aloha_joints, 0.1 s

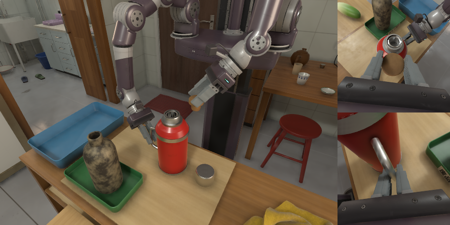R joints 13 64 38 73 91 48 9, 459 -109 95, 24 70 -67, 95 -32 -1, 15. L joints -4 -5 64 102 109 35 26, 414 45 311, 41 -57 -71, -82 -58 0, 45. Torso joints 902. Base. Camera 902 267 627, -68 -45 -57, -54 84 -2
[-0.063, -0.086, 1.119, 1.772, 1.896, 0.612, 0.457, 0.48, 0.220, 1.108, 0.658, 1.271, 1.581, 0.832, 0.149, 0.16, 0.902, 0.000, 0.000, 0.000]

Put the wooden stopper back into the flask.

[-0.163, -0.009, 1.090, 1.678, 1.944, 0.563, 0.511, 0.38, 0.220, 1.108, 0.658, 1.271, 1.581, 0.833, 0.149, 0.00, 0.902, 0.000, 0.000, 0.000]
